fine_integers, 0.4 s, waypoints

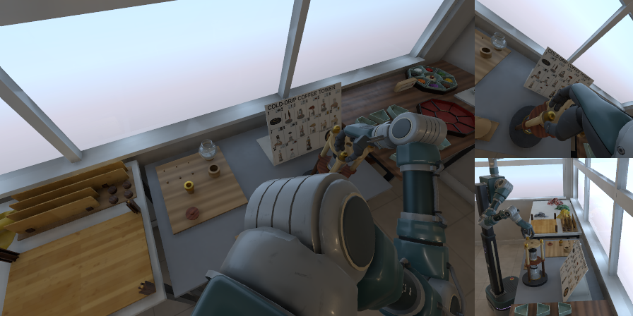R -14 -584 336, -1 0 -100, 68 -73 0, 29, tips 15 25 124, 24 69 125, 6 68 125, -10 41 62, -22 40 57. Base. Head -61 53. Camera 83 -70 846, 29 -53 -80, -88 -48 0
-1377,-58426,33637,29193,11558,-100,2892,1517,2468,12432,2350,6891,12496,612,6829,12534,-1001,4087,6160,-2188,3956,5655,0,0,0,-10703,9212

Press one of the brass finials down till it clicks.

-1425,-58458,36556,29189,11560,-103,2933,1537,2490,12434,2344,6911,12491,609,6838,12532,-1008,4096,6498,-2091,3964,5887,-6,-1,-2,-10686,9211
